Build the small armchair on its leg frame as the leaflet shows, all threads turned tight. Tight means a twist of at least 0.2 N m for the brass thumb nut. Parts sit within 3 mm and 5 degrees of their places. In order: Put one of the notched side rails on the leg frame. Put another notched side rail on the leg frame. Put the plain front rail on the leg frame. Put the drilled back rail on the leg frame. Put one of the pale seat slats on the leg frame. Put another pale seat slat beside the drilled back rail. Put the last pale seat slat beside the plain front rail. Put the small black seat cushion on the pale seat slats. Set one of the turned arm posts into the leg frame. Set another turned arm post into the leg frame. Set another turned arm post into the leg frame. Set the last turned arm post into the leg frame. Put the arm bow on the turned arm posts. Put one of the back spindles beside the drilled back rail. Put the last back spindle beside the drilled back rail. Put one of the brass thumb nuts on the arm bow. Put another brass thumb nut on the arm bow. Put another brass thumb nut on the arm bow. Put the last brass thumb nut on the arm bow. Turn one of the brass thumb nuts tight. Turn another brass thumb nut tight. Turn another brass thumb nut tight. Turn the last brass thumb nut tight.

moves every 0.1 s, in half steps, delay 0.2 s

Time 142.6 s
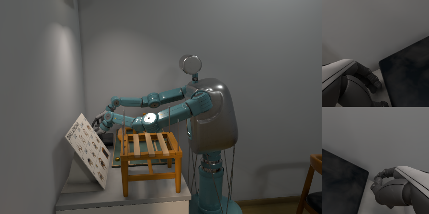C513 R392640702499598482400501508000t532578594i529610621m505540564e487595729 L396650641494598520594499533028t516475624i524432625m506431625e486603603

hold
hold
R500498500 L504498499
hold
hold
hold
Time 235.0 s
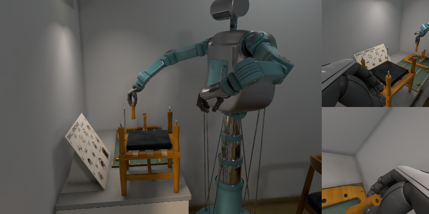C513 R451595697500600500430500572014t515531624i524559625m506562625e519515723 L543553480512580559596506472008t515465624i524442625m506441625e606520495

R505438408
R505438406
R505440406e473478445
R505440408e474474440
R503438409e474474432
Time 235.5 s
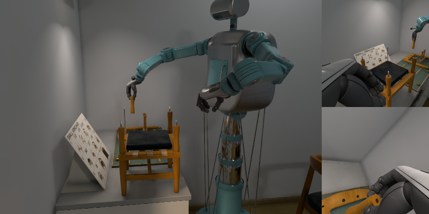C513 R453578673500600500430500572014t515531624i524559625m506562625e512511712 L543553480512580559596506472008t515465624i524442625m506441625e606520495

R504440413
R505450427
R504462446
R501480471
hold
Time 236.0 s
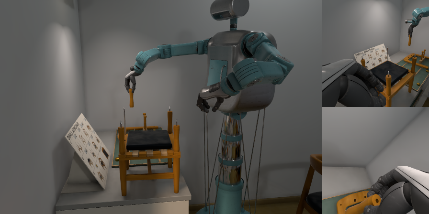C513 R454563650500600500430500572014t515531624i524559625m506562625e506505696 L543553479512580559596506472008t515465624i524442625m506441625e606520495

hold
hold
hold
hold
R500502502
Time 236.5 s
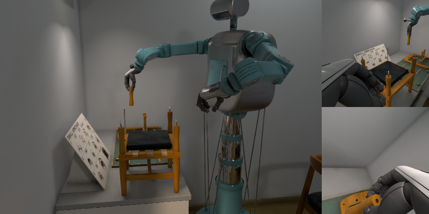C513 R454560647500600500430500572014t515531624i524559625m506562625e506505693 L543553480512580559596506472008t515465624i524442625m506441625e606520495

hold
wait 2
B500500502
B502497511
B506493526
B510488542
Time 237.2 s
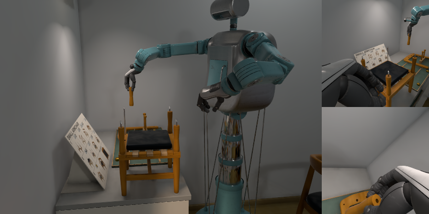C513 R454561646500600500430500571014t515531624i524559625m506562625e506505693 L544553479512580559596506472008t515465624i524442625m506441625e606520495

B513485555
B515482564
B516482567
B515483563
B512485555
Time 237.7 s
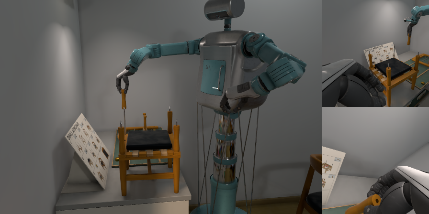C513 R444561622500600500418500557014t515531624i524559625m506562625e489505680 L565553475500580561599507491008t515465624i524442625m506441625e621520501

B509489543
B506493527
R502498500 B503497510
Rt500518494i498492498m500489495
hold
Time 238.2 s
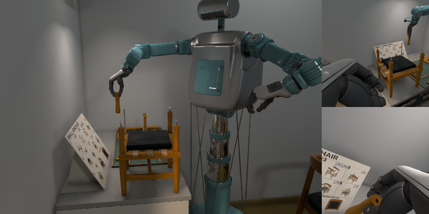C513 R440561600500600500410500543014t515531624i524559625m506562625e473505662 L583553475490580560600507507008t515465624i524442625m506441625e635520511

hold
hold
hold
R501498496
R509484479
R519464459
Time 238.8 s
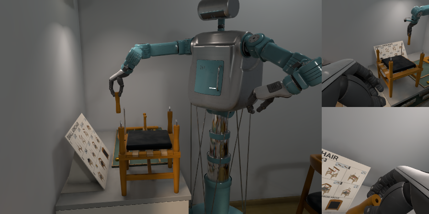C513 R440560601500600500410500543014t515531624i524559625m506562625e472505662 L582553475491580560600506507008t515465624i524442625m506441625e635520511

R527448438500500502500
R533438424
R538432419502500501500
R536434419503502503500
R534456426e544470424
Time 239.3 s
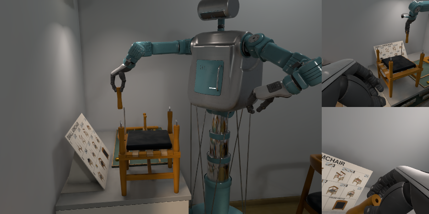C513 R445551589499600500410499543014t515531624i524559625m506562625e476501651 L582553475491580560600506507008t515465624i524442625m506441625e635520511

R528484438500500502500
R516510461
R505526486
R500522500
hold
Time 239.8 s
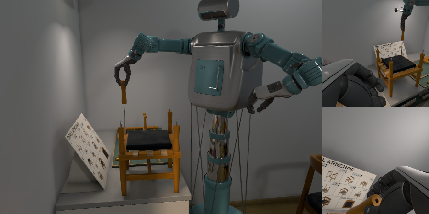C513 R453542572498600502410497544014t515531624i524559625m506562625e486496633 L582553475491580560600506507008t515465624i524442625m506441625e635520511

R500502500
hold
hold
R498504500
R500508500
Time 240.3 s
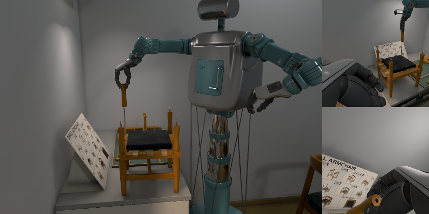C513 R453545572498600502410497543014t515531624i524559625m506562625e486498633 L582553475491580560600506507008t515465624i524442625m506441625e635520511

R500510500
R500510500
R500508500
R500508500
hold
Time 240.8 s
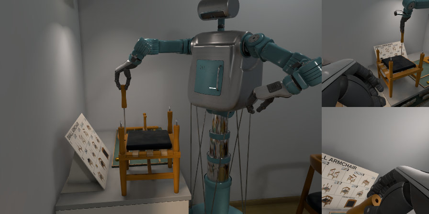C513 R453547572498600502410497543014t515531624i524559625m506562625e486499633 L582553475491580560600506507008t515465624i524442625m506441625e635520511

hold
hold
Rt502518494i498492497
hold
R500498500
hold
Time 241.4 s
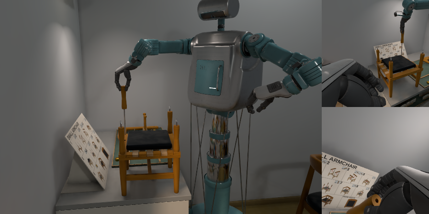C513 R453548572498600502410497543014t515531624i524559625m506562625e486499633 L582553475491580560600506507008t515465624i524442625m506441625e635520511

hold
hold
R500508500
R500518502
R500524502
R500526500
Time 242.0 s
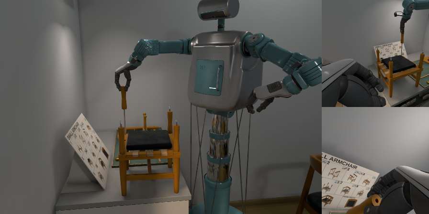C513 R453549572498600502410497543014t515531624i524559625m506561625e486499633 L582553475491580560600506507008t515465624i524442625m506441625e635520511

R500534500
R500544500
R500538498498500500500
R502536500
R500534502
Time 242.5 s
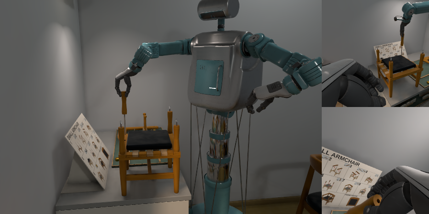C513 R453557572498600502410497543014t516531624i523558625m506561625e486503633 L582553475491580560600506507008t515465624i524442625m506441625e635520511

R500534500
R500522500
hold
hold
hold
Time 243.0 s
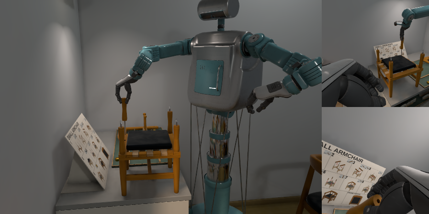C513 R453564572497600501410497543014t516531624i523558625m506561625e486508633 L582553475491580560600506507008t515465624i524442625m506441625e635520511

R498512499501502498500
R498524499503502495500
R500534498501500496500
R500540498
R500544500e507518494
R500542500e507514496
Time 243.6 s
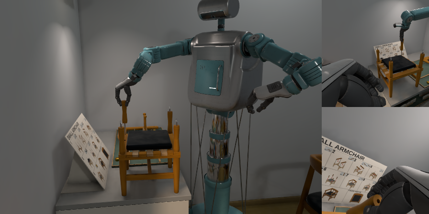C513 R453568572500600502410499544014t516531624i523558625m506561625e488510631 L582553475491580560600506507008t515465624i524442625m506441625e635520511

R500542500t500519494
R500542500
R500536500
R500530500
R502516500
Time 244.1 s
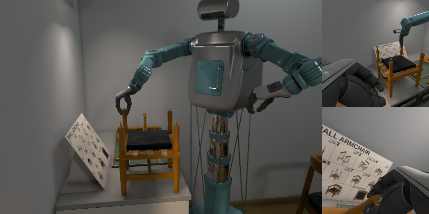C513 R453580572500600502410499544014t515531624i523558625m506561625e490515630 L582553475491580560600506507008t515465624i524442625m506441625e635520511

hold
R500504500
hold
hold
hold
Re505522503
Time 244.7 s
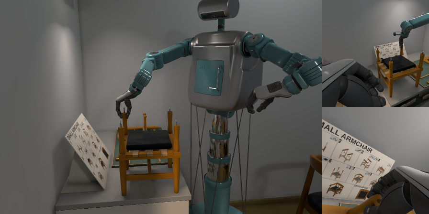C513 R453583572500600502410499544014t515531624i523558625m506561625e491517629 L582553475491580560600506507008t515465624i524442625m506441625e635520511

Re509536504
Re511540504
Re513538503
Re516536500
Re518534500
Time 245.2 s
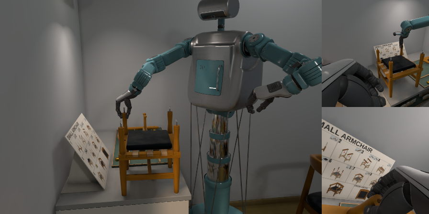C513 R453583572500600502410499544014t515531624i523558625m506561625e493523630 L582553475491580560600506507008t515465624i524442625m506441625e635520511

Re522534497
Re523532494
Re527530494
Re529528491
Re528524489
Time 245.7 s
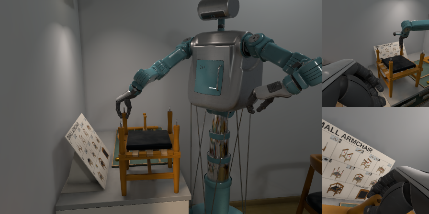C513 R453583571500600502410499544014t515531624i523558625m506561625e498531630 L582553475491580560600506507008t515465624i524442625m506441625e635520511

Re530522489
Re532520486
Re528514487
hold
hold
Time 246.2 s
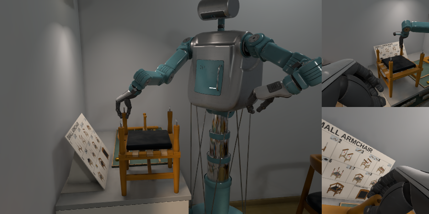C513 R453583572500600502410499544014t515531624i523558625m506561625e505537627 L582553475491580560600506507008t515465624i524442625m506441625e635520511

hold
R500500500
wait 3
R500500500
hold
Rt499518494i499494498
hold
Rt499516495i499495498m500491496
Rt500507498i499498499m500496498
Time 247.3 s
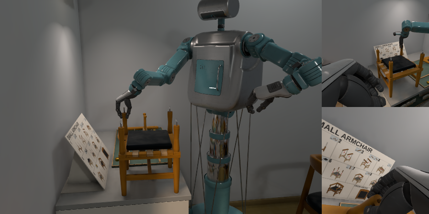C513 R453583572500600502410499544014t515531624i524558625m506561625e507538626 L582553475491580560600506507008t515465624i524442625m506441625e635520511

Rt501500500i500501500m499500500
Rt501499500i500501500m500501500
Rt500498500i500502500m500501500
Rt500498500i500502500m500502500
Rt500496500i500505500m500504500
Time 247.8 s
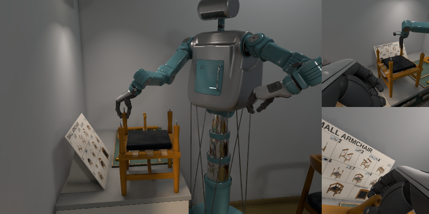C513 R453583572500600502410499544018t515529624i524560625m506563625e507538626 L582553475491580560600506507008t515465624i524442625m506441625e635520511

Rt500494500i500509500m500507500
Rt500496500i500508500
hold
hold
Ri500501500
hold
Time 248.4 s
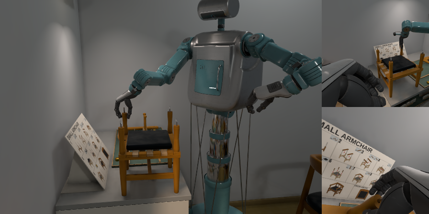C513 R453583572500600502410499544032t515523624i524570625m506571625e507538626 L582553475491580560600506507008t515465624i524442625m506441625e635520511

hold
R500498500
R500480500
R500456502t500498500i500502500m500502500e477486507
R497432515502498500500t500492500i500508500m500507500e458484522
R493424532504496499500t500487500i500513500m500513500e445486538
R489460558506492499500t500484500i500516500m500516500e450510559
R486510581508490498500m500511500e463538579
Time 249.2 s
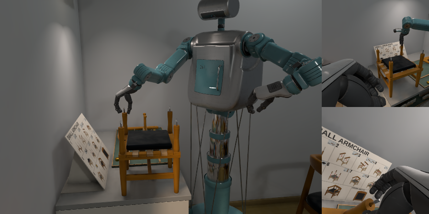C513 R453575573499600502410499543038t515521624i524573625m506573625e503536628 L582553475491580560600507507008t515465624i524442625m506441625e635520511

R485546594509490496500
R483556594509488496500
R483556592510488498500
R483556592510488498500
R482556590508488498500
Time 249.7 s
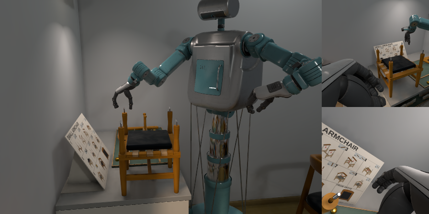C513 R449577593501600508406498535069t515505624i524589625m506588625e494545648 L582553475491580560600506507008t515465624i524442625m506441625e635520511

R483556592508490498500
R485556592510490498500
R484556590510488498500
R484556590508488498500
R482556590508488498500
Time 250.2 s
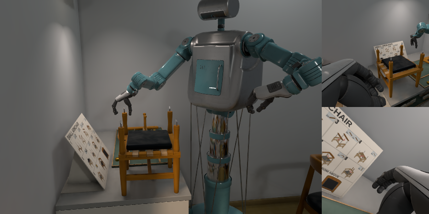C513 R445591617501599517403497525069t515505624i524589625m506589625e494553672 L582553475491580560600507507008t515465624i524442625m506441625e635520511

R483556592508488498500
R485558592508488498500
R484556590508488498500
R484556590508490500500
R485556592510490500500
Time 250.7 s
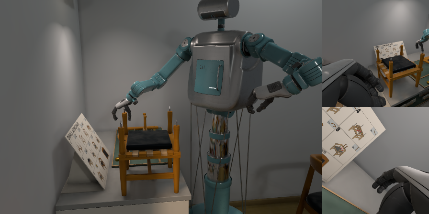C513 R440606641500597524401497514069t515505624i524589625m506589625e497554693 L582553475491580560600507507008t515465624i524442625m506441625e635520511

R485556592510488498500
R482556590508488498500
R483556592508488498500e506482542
R485556592508488498500e504482536
R485556592508488498500
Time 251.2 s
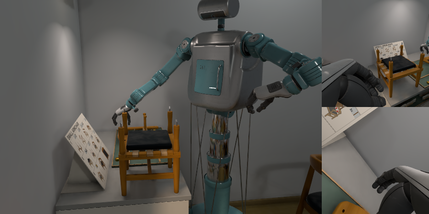C513 R436621666499595532400498503069t515505624i524589625m506589625e500551707 L582553475491580560600506507008t515465624i524442625m506441625e635520511

R484556590508488500500
R484556590508488500500
R487548577506490499500
R490536560506494499500
R494520534504496499500
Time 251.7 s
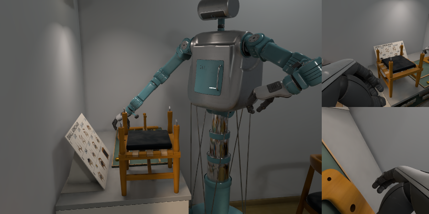C513 R431636690496592538400499492069t515505624i524589625m506589625e502548714 L582553475491580560600506507008t515465624i524442625m506441625e635520511

R499508513
hold
hold
hold
hold
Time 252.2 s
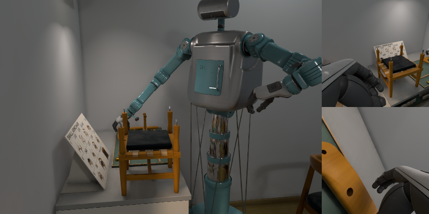C513 R430641699496591541401500488069t515505624i524589625m506589625e502549714 L582553475491580560600506507008t515465624i524442625m506441625e635520511

R497516497
R497530495499500502500
R499536496
R500532498
R500520500
R500508500
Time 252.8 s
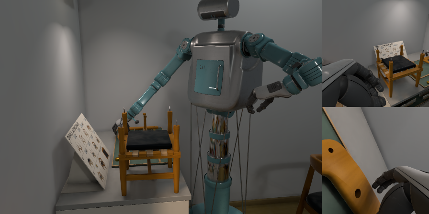C513 R430647698495591540401499488069t515505624i524589625m506589625e503552709 L582553475491580560600506507008t515465624i524442625m506441625e635520511

hold
Rt500504500i500496500m500497500
Rt500506500i500494500m500495500
Ri500494500m500495500
Rt500505500i500494500m500495500
Rt500504500i500495500m500495500
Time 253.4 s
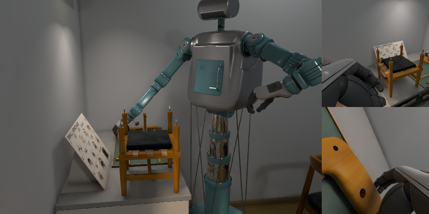C513 R430648698495591540401499488063t515508624i524586625m506586625e503554707 L582553475491580560600506507008t515465624i524442625m506441625e635520511

Rt500499500i500499500m500499500
Rt501514499i500493500m500494499
Rt502530495i499486499m500487497
Rt503541490i498480497m499481495
Rt503539490
Rt503540489i498478496m499480495
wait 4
R498472500
R498440500
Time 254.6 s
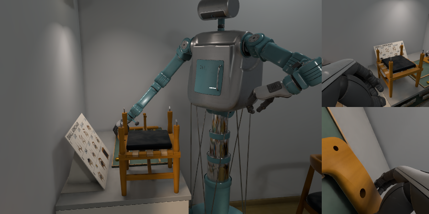C513 R430648698495591540401499488054t515513624i523581625m506581625e503554707 L582553475491580560600506507008t515465624i524442625m506441625e635520511

R500410500e487440569
R503392495
R505384486
R507386476500498498500
R508390463500496498500
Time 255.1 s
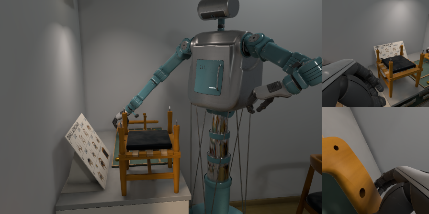C513 R429632698494591540401498488054t516512625i523581625m506581625e501543719 L582553475491580560600506507008t515465624i524442625m506441625e635520511

R511394452500496498500
R513400441500496498500
R516404437501496498500
R517406434501494498500
R515406433500494498500
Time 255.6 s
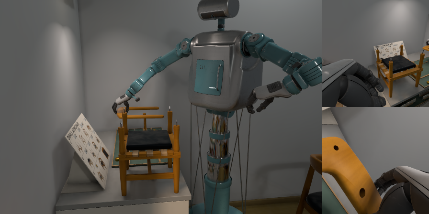C513 R432604687493592539401498485054t516512625i523581625m506581625e497528727 L582553475491580560600506507008t515465624i524442625m506441625e635520511

R515406433500494498500
R517406432
R518412428501494498500t501540489e472512461
R518418422501494498500e467516448
R521426415500494500500e467526432
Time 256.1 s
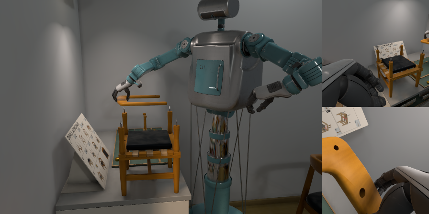C513 R436579670491592539402499481054t516512625i523581625m506581625e493527723 L582553475491580560600506507008t515465624i524442625m506441625e635520511

R524434408500494500500
R524448402500494498500
R525456397501494498500
R526470393502494500500
R527480389500494500500e468484401
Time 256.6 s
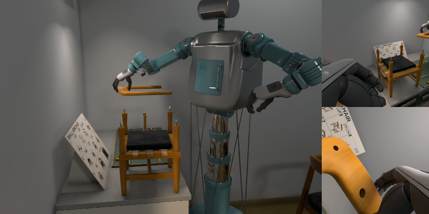C513 R442561647489592539403499475054t515512625i523581625m506581625e485533705 L582553475491580560600506507008t515465624i524442625m506441625e635520511

R529490388500494498500e464458410
R528494391500494498500e472456408
R527498389500494500500e488472404
R527498389500494500500e503486399
R529500388500494498500t500540489e512490396
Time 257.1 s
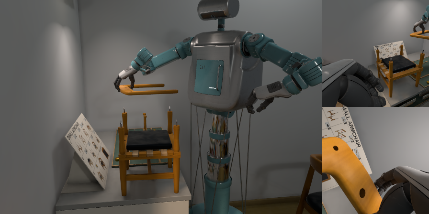C513 R449556619487591539405499470054t515512625i523581625m506581625e477529678 L582553475491580560600506507008t515465624i524442625m506441625e635520511

R529500388500494498500
R527498389498494499500
R527498389498494500500
R529500388500494500500
R529498388500494500500
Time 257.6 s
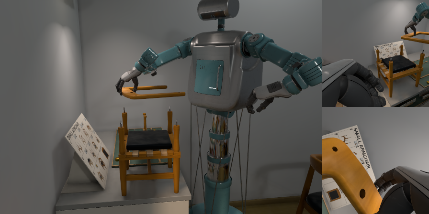C513 R456556589485591538406500465054t514512625i523581625m506581625e481526651 L582553475491580560600506507008t515465624i524442625m506441625e635520511

R529498388500492498500
R528500391500492498500e565448409
R524500408e564440421
R516498430498496500500e557446437
R509498461e537470467
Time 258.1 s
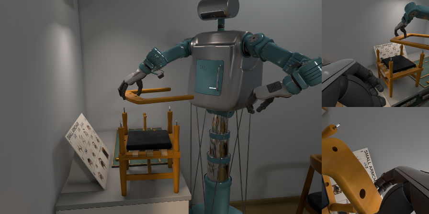C513 R464556560484591538408500460054t514512625i523581625m506581625e496518625 L582553475491580560600506507008t515465624i524442625m506441625e635520511

Re512490489
hold
hold
hold
B501503497
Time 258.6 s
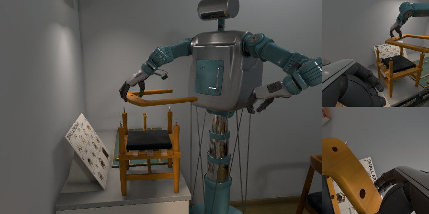C513 R466556551482591537409499458054t514512625i523581625m506581625e504511616 L582553475491580560600506507008t515465624i524442625m506441625e635520511

B504512489
B509524478
B514536468
B518546459
B521553452
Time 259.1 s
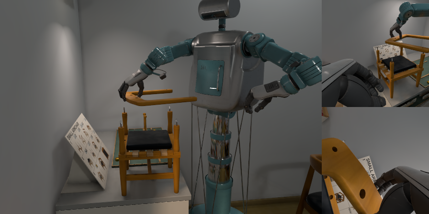C513 R465556551484591537408499461054t514512625i523581625m506581625e505511614 L578553471493580560600506503008t515465624i524442625m506441625e633520504

Rt503540489m500480495 B523557448
B523557447
B522555449
B520550454
B517542461
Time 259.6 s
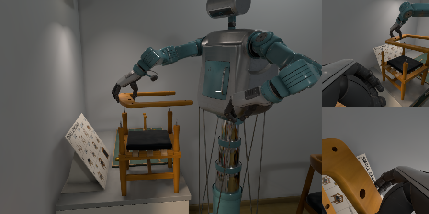C513 R459556543491591540402499479054t514512625i523581625m506581625e509511600 L556553445504580560599506485008t515465624i524442625m506441625e615520469

B513532471
B508520481
B503508492
R501498506500500498500
hold
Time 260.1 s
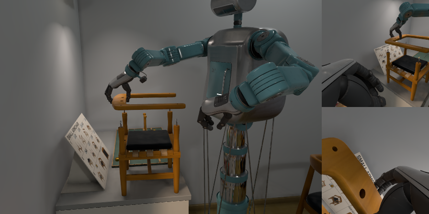C513 R453556539496591541400499492054t514512625i524581625m506581625e511511588 L536554428512579560596506472008t515465624i524442625m506441625e598520445

hold
hold
hold
hold
hold
